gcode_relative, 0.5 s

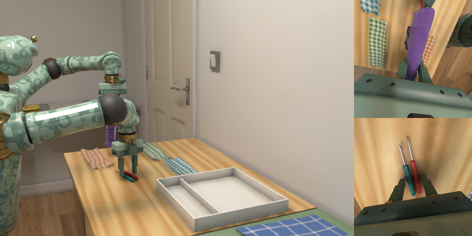R 547 0 24, -1 1 -100, 97 24 -1, 44. L 557 235 212, -3 -10 -99, -100 0 3, 25. Base. Camera 189 -1307 521, 39 90 -21, 92 -40 -1

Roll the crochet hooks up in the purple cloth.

T1 G91 G1 X0.3 Y0.2 Z-9.8 A0.0 B0.1 C0.5 S39.9
T2 G91 G1 X0.0 Y0.0 Z0.0 A0.0 B0.0 C0.0 S22.5
